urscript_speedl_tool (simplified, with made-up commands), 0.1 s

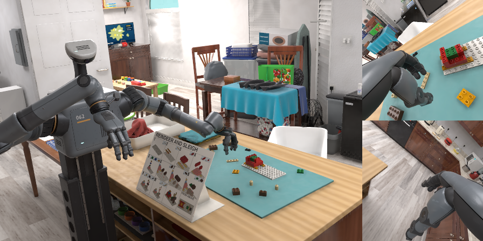R -244 453 1172, 0 100 0, 63 0 -78, 96, tips 17 -13 122, 29 106 123, 6 107 125, -18 107 121. L 198 754 1829, 1 100 0, -62 0 -78, 45, tips 16 -16 123, 26 -77 124, 6 -78 125, -13 -40 66. Base. Camera 862, -2 30 95, 100 8 0

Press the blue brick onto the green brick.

right: speedl(in_tool([0.000, 0.000, 0.000, 0.00, 0.00, 0.00]), a=5)
right: rq_move(0)
right: set_thumb([0.000, 0.000, 0.000])
right: set_index([0.000, 0.000, 0.000])
right: set_middle([0.000, 0.000, 0.000])
right: set_ring([0.000, 0.000, 0.000])
left: speedl(in_tool([-0.202, 0.103, 0.041, -0.05, -0.04, -0.61]), a=5)
left: rq_move(136)
left: set_thumb([0.000, 0.000, 0.000])
left: set_index([0.000, 0.000, 0.000])
left: set_middle([0.000, 0.000, 0.000])
left: set_ring([0.000, 0.000, 0.000])
set_base([0.000, 0.000, 0.00])
